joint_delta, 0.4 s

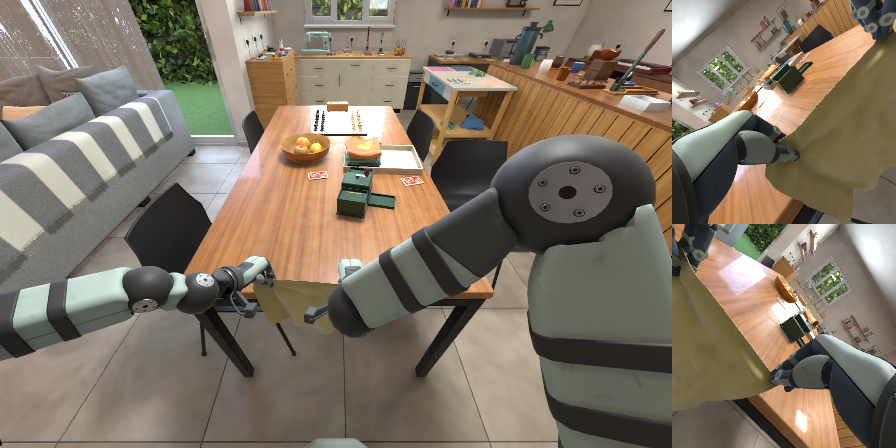R joints 136 -4 53 127 61 27 34, 461 -22 857, 25 0 -97, 97 4 25, 0, tips 11 35 106, 15 40 105, 3 41 106, -11 39 102. L joints 113 64 57 129 28 28 -53, 487 165 829, 19 -24 -95, -93 27 -26, 0, tips 13 -34 106, 18 -43 106, 5 -40 106, -11 -38 103. Torso joints 601. Base. Head 0 42. Camera 137 1 1341, 74 0 -67, 0 -100 0

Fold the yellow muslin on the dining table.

R446473452436496533502500t504519493i502491496m500495497r500500500 L446476488426402460404500t501479492i498511495m500506497r500500500 B500500500 E500500
